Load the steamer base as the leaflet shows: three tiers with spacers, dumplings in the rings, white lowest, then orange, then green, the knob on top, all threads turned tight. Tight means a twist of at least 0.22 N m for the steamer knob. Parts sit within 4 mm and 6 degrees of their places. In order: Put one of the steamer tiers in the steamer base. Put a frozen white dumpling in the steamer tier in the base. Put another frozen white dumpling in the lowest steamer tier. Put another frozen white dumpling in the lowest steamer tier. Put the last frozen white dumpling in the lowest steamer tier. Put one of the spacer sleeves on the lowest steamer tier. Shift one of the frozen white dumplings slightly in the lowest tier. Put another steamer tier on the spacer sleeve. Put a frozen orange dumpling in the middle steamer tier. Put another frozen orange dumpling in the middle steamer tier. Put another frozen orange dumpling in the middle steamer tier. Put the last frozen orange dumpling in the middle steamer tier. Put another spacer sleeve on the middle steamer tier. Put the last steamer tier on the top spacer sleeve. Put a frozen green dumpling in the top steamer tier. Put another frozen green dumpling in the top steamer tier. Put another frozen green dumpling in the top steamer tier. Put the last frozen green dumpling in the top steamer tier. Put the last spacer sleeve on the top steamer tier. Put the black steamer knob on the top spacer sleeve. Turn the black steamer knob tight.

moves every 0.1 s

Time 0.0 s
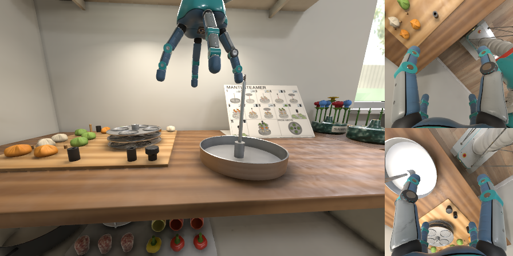C511 R505486314500600499402500483126t500427623i572500623m500572623r428500623e576446308 L409459292501600500599499517126t500573623i573500623m500427623r427500623e379422228 E491511

R500499499 L500499499
R500497499 L500497499
R500494499e499501501 L500494499e497501502
R500490499e499499502 L501490499e494500504
R500487499e499496502 L500487499e494496504
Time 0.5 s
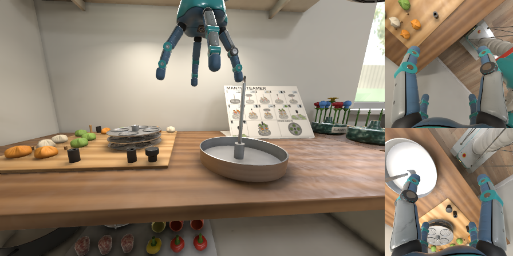C511 R505486314500600499402500483126t500427623i572500623m500572623r428500623e576447308 L410459292501600500599499517126t500573623i573500623m500427623r427500623e378424229 E491511

R500483499e499491501 L500483498e496491503
R501479499e499488500 L501479498e497488503
R501476499e498486500 L500476499e498486504
R500473499e498483499 L500473499e498485504
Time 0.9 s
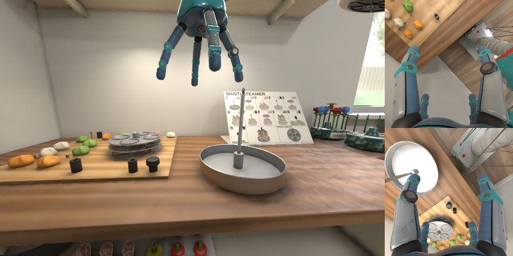C511 R506486314500600500402500483126t500427623i572500623m500572623r428500623e575450309 L409459292501600500599499517126t500573623i573500623m500427623r427500623e377427231 E491511

R500474498e498483499 L500474499e499484503
R500478499e499484499 L500478499e499484502
R500479499e499484499 L501479499e499484502
R500479499e499483499 L501479499e499484502
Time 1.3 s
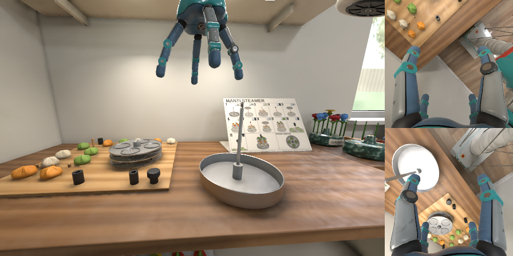C511 R505485314500600499402500483126t500427623i572500623m500572623r428500623e575452308 L410458292501600500599499517126t500573623i573500623m500427623r427500623e376429232 E491511

R500480499e499484499 L500480499e499484502
R500481499e499484500 L500481500e498484501
R500479499e499483500 L500479500e498483501
R500477499e499482499 L500477499e499482501
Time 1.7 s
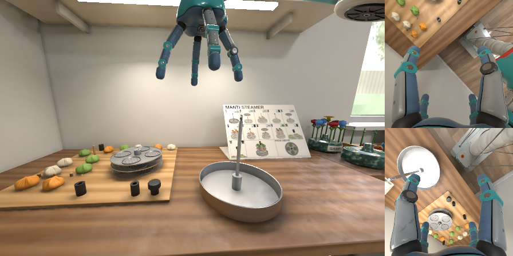C511 R505486314500600499402500483126t500427623i572500623m500572623r428500623e574454308 L409459293501600500599499517126t500573623i573500623m500427623r427500623e376431233 E491511

R500478499e499482499 L500478499e499483501
R500478499e499482499 L500478499e499483502
R500478500e500483500 L500478499e499483502
R501479500e500483500 L501479499e499483502
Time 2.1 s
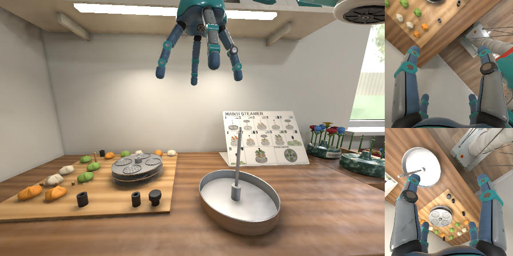C511 R505485314500600500402500483126t500427623i572500623m500572623r428500623e574455308 L409458293501600500599499517126t500573623i573500623m500427623r427500623e376432234 E491511

R500480499e500483500 L501480499e499483501
R500478498e499482500 L500478499e499483502
R500478499e499482500 L500478499e499482502
R500478499e499482500 L500478499e499482502
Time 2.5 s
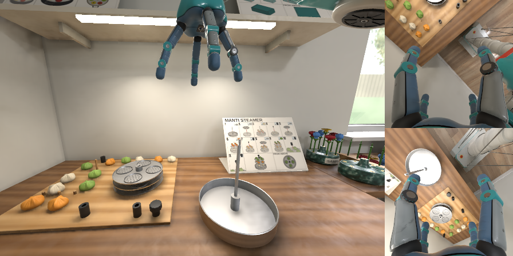C511 R505486314500600499402500482126t500427623i572500623m500572623r428500623e573456308 L409459293501600500599499517126t500573623i573500623m500427623r427500623e375434235 E491511

R500477499e499482500 L501477499e499482502
R501477499e499482500 L500477499e499483503
R500479499e500482500 L500479499e499483502
R500480499e500483500 L500480499e499483502
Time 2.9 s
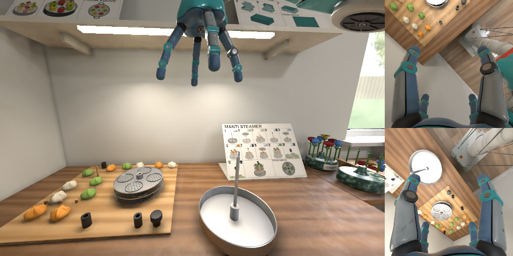C511 R505486314500600499402500483126t500427623i572500623m500572623r428500623e573457308 L409459293501600500599499517126t500573623i573500623m500427623r427500623e375435236 E491511

R500479499e499483500 L500479499e499483502
R500479499e499483500 L500479499e499484503
R500479499e499483500 L501478499e499484503
R500479499e499483501 L501479499e499484503
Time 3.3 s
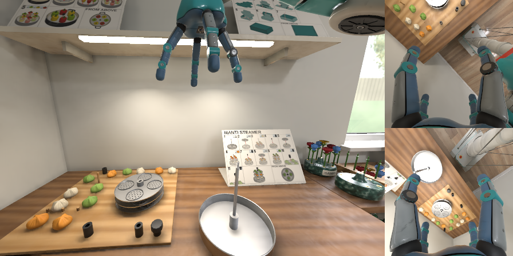C511 R505486314500600499402500482126t500427623i572500623m500572623r428500623e573458308 L409459293501600500599499517126t500573623i573500623m500427623r427500623e374437237 E491511

R500479499e499484501 L500479499e499484503
R500478499e499483501 L500478499e499484503
R500479499e499484501 L500479499e499485504
R501480499e499484501 L501480499e498486504
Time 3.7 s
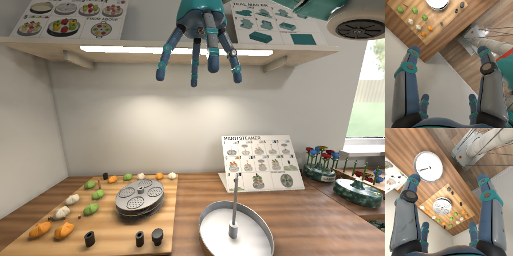C511 R505486314500600499402500483126t500427623i572500623m500572623r428500623e572460308 L409459293501600500599499517126t500573623i573500623m500427623r427500623e374439239 E491511

R501484499e500486501 L501484499e497487503
R500488499e500491501 L500488499e498490502
R500492499e499497501 L499492499e499495501
Re498501501
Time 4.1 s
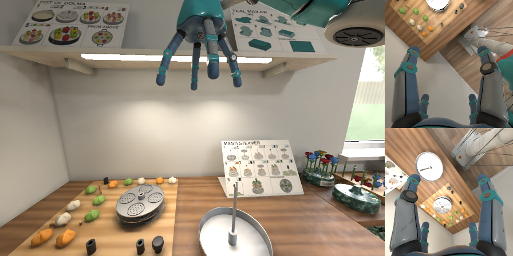C511 R505488314500600500402500483126t500427623i572500623m500572623r428500623e572463309 L409461293501600500599499517126t500573623i573500623m500427623r427500623e373441240 E491511

hold
hold
hold
hold
E505509
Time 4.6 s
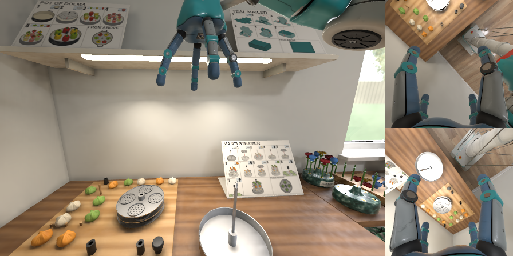C511 R505488314500600499402500483126t500427623i572500623m500572623r428500623e572463309 L409461293501600500599499517126t500573623i573500623m500427623r427500623e373441240 E491511

E518532
E535563
E549587
E552593
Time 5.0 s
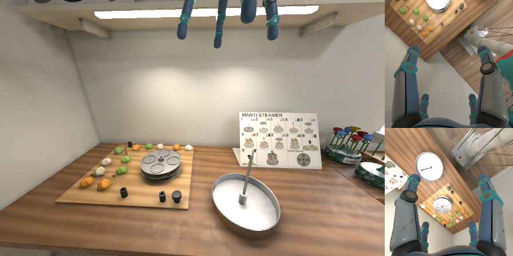C526 R518483313500600499400500497126t500427623i572500623m500572623r428500623e583458298 L420456306501600500600499502126t500573623i573500623m500427623r427500623e376436259 E499526

E543576
hold
hold
hold
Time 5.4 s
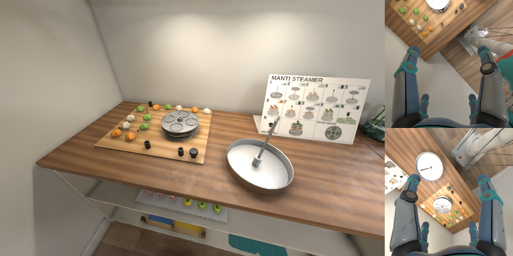C538 R528478312500600499400500509126t500427623i572500623m500572623r428500623e590453289 L430451317501600500600499490126t500573623i573500623m500427623r427500623e380432275 E506538

hold
hold
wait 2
B500500498
B499500492
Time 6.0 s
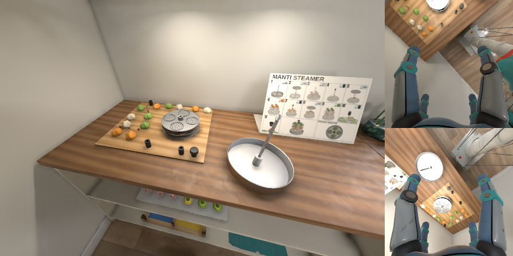C538 R528478312500600499400500509126t500427623i572500623m500572623r428500623e590453289 L430451317501600500600499490126t500573623i573500623m500427623r427500623e381431275 E506538

B497500481
B495500469
R501498497 L501498497 B494499459
L502498498 B493498451
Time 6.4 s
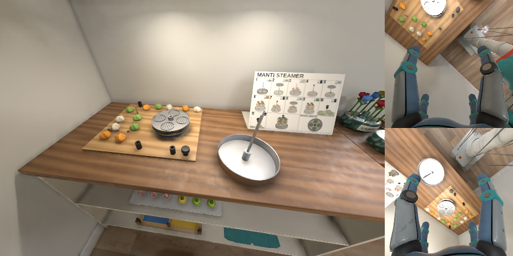C538 R528478312500600500400500509126t500427623i572500623m500572623r428500623e589453291 L430451317501600500600499490126t500573623i573500623m500427623r427500623e380432274 E506538

B491496441
R501499500 B490495431
B489494423
L501498499 B488492417
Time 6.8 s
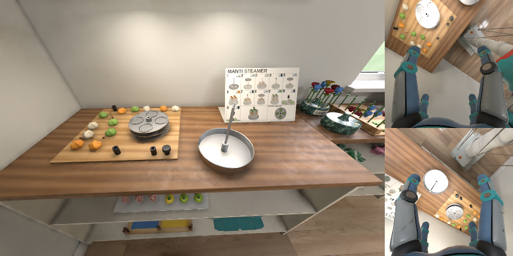C538 R528478312500600499400500509126t500427623i572500623m500572623r428500623e589453292 L430451317501600500600499490126t500573623i573500623m500427623r427500623e380431273 E506538

R500499499500501500500 B488490411
B488488406
R501499500 B488486404
B489484402
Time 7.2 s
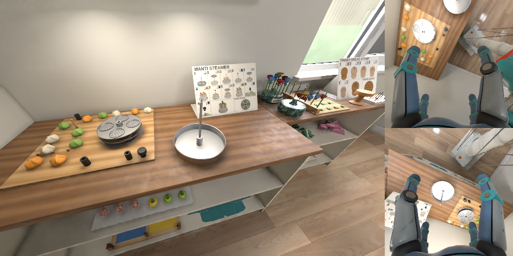C538 R529478312500600499401500510126t500427623i572500623m500572623r428500623e589454292 L430451317501600500600499490126t500573623i573500623m500427623r427500623e380431273 E506538

L500499499 B491481402
B492479407
B494477414
B495475421
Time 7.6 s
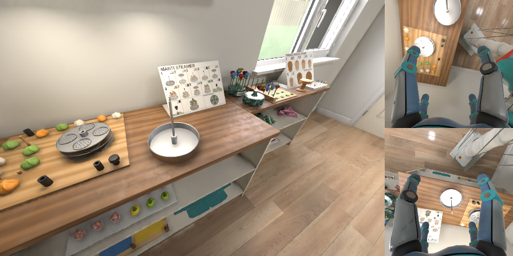C538 R529478312500600499401500510126t500427623i572500623m500572623r428500623e589454292 L431451317501600500600499490126t500573623i573500623m500427623r427500623e380431273 E506538

B497473437
R499499500 L499499499 B498471453
B499470467
R498499500500499500500 L498499499 B500468481
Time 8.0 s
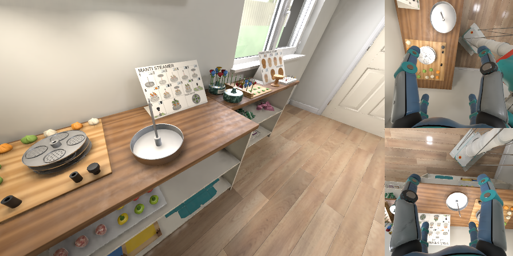C538 R528478312500600499401500510126t500427623i572500623m500572623r428500623e590453289 L430451317501600500600499490126t500573623i573500623m500427623r427500623e381431274 E506538

hold
L499498497
hold
hold
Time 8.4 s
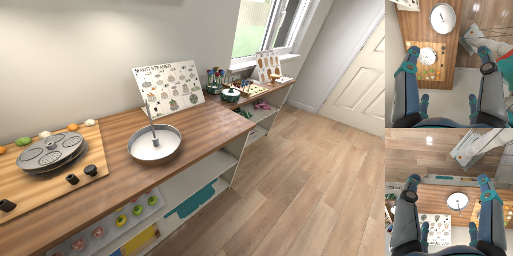C538 R528478312500600499400500509126t500427623i572500623m500572623r428500623e591453289 L430451317501600500600499490126t500573623i573500623m500427623r427500623e381431275 E506538

hold
hold
B501500498
B504500491
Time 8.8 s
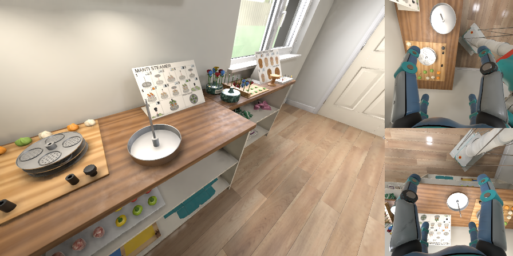C538 R528478312500600499400500509126t500427623i572500623m500572623r428500623e590453289 L430451317501600500600499490126t500573623i573500623m500427623r427500623e381431275 E506538

B509500481
B514499472
B518499467
R501500502 B521498461
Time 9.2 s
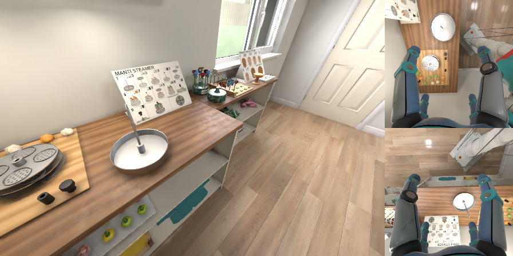C538 R528478312500600499400500509126t500427623i572500623m500572623r428500623e589454290 L430451317501600500600499490126t500573623i573500623m500427623r427500623e379431272 E506538

L500499500 B525497455
B529495454
R502499501 B532493452
B534492446
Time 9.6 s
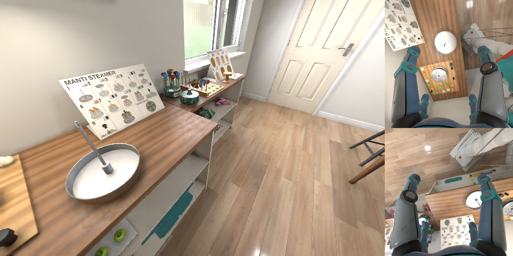C538 R528478312500600499400500509126t500427623i572500623m500572623r428500623e589454289 L430451317501600500600499490126t500573623i573500623m500427623r427500623e379431270 E506538

B535491443
B537488442
R501499499 B537486444
L502499500 B537484442
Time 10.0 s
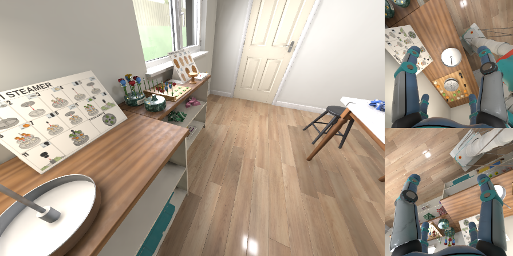C538 R529478312500600499400500509126t500427623i572500623m500572623r428500623e589454289 L430451317501600500600499490126t500573623i573500623m500427623r427500623e379431270 E506538

B536482442
B534479445
B532477450
L500498498 B530475456
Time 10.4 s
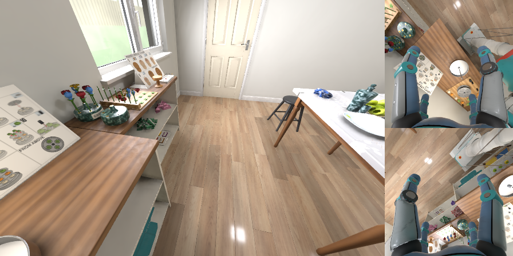C538 R529478312500600499400500509126t500427623i572500623m500572623r428500623e589454289 L431451317501600500600499490126t500573623i573500623m500427623r427500623e380431271 E506538

B528473461
B524471467
B520469474
B516467484
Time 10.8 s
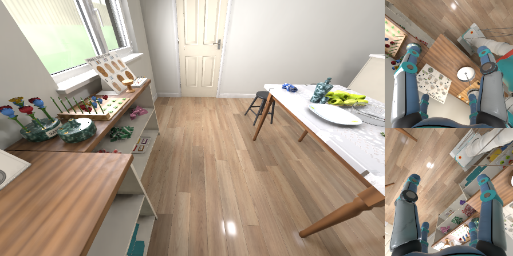C539 R529479312500600499400500509126t500427623i572500623m500572623r428500623e590453288 L431451317501600500600499490126t500573623i573500623m500427623r427500623e380431272 E506538

L499498496 B512466494
B508464502
B504463512
hold
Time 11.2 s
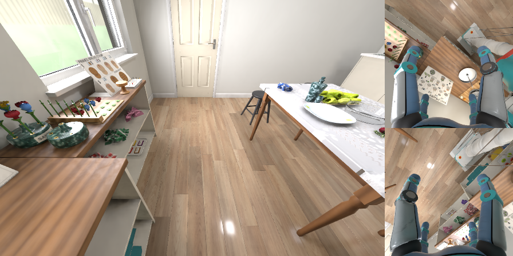C539 R528478311500600499400500509126t500427623i572500623m500572623r428500623e591453287 L430451317501600500600499490126t500573623i573500623m500427623r427500623e381431276 E506538

R498498497 L498498496
hold
hold
hold
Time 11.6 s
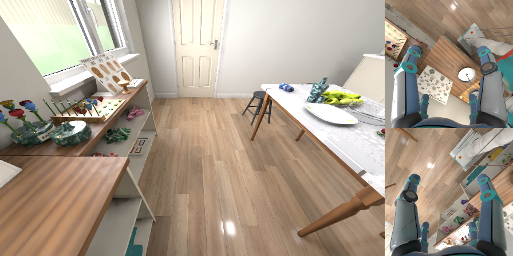C539 R528479312500600499400500509126t500427623i572500623m500572623r428500623e590453289 L430451317501600500600499490126t500573623i573500623m500427623r427500623e380431274 E506538

hold
hold
hold
hold
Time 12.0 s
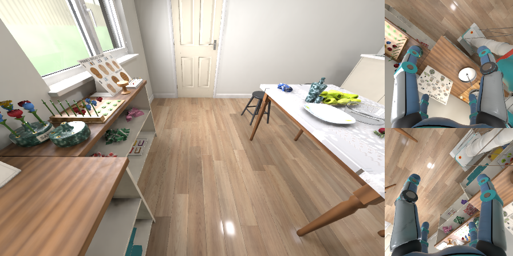C538 R528478312500600499400500509126t500427623i572500623m500572623r428500623e591454289 L430451317501600500600499490126t500573623i573500623m500427623r427500623e381431276 E506538

B500500500
B498500500
B495500504
B488499508
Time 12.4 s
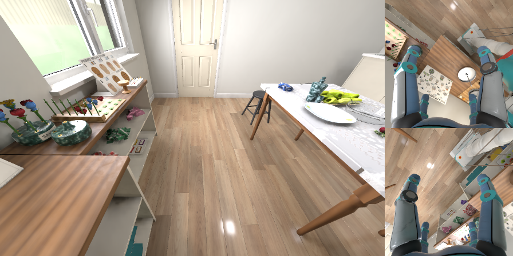C539 R528478312500600499400500509126t500427623i572500623m500572623r428500623e591453289 L430451317501600500600499490126t500573623i573500623m500427623r427500623e381431276 E506538

B479500501
B471501497
B464502497
B457502500
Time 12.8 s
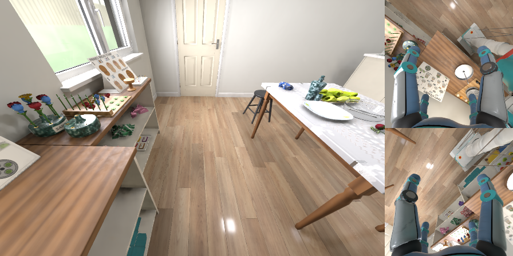C539 R528478312500600499400500509126t500427623i572500623m500572623r428500623e591453291 L430451317501600500600499490126t500573623i573500623m500427623r427500623e381431277 E506538

B450502503
B446501506
B440501509
B436501509
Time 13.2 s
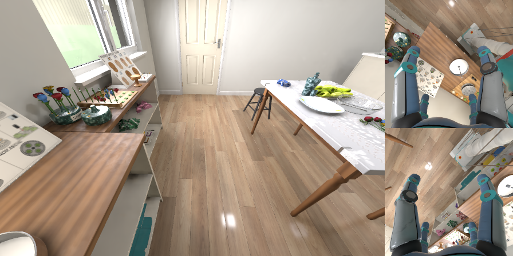C539 R528478312500600499400500509126t500427623i572500623m500572623r428500623e591453292 L430451317501600500600499490126t500573623i573500623m500427623r427500623e381431278 E506538

B433501511
B430501513
B429501513
B429501514
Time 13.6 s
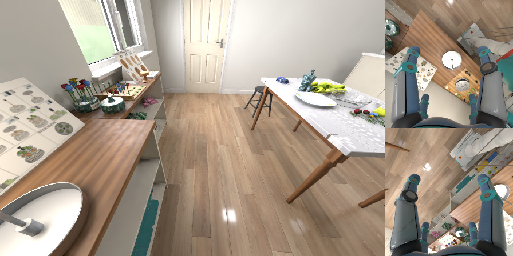C539 R528478312500600499400500509126t500427623i572500623m500572623r428500623e591453292 L430451317501600500600499490126t500573623i573500623m500427623r427500623e381431279 E506538

B428501515
B430501515
B431501515
L500499500 B433501516
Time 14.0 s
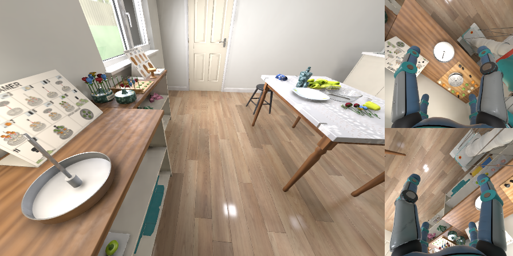C538 R528478312500600499400500509126t500427623i572500623m500572623r428500623e591453292 L430451317501600500600499490126t500573623i573500623m500427623r427500623e381431279 E506538

B438501517
B442500518
B447500519
B453500517
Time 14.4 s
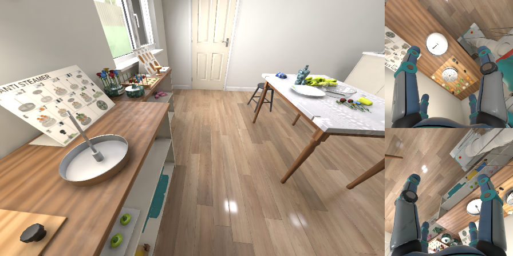C538 R528478312500600499400500509126t500427623i572500623m500572623r428500623e591454291 L430451317501600500600499490126t500573623i573500623m500427623r427500623e381431278 E506538

B459500516
B465500516
B473500515
B481500515
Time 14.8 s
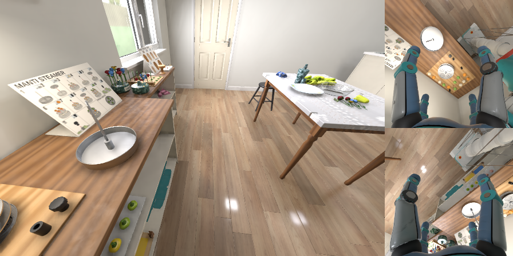C538 R528478312500600500400500509126t500427623i572500623m500572623r428500623e591454290 L430451317501600500600499490126t500573623i573500623m500427623r427500623e381431277 E506538

B489500513
hold
hold
hold
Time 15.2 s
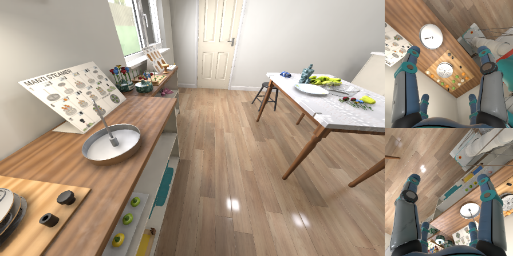C539 R528478312500600499400500509126t500427623i572500623m500572623r428500623e591453288 L430451317501600500600499490126t500573623i573500623m500427623r427500623e381431275 E506538

hold
hold
hold
hold
